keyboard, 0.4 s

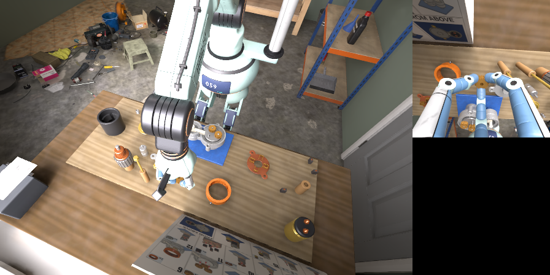R -53 516 220, 0 100 -1, -68 1 73, 18, tips 0 -15 146, 14 8 146, -17 10 147. Base. Camera 1438, 3 82 57, 100 -4 0

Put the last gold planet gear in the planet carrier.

> d40 r26 w81 q13 x15
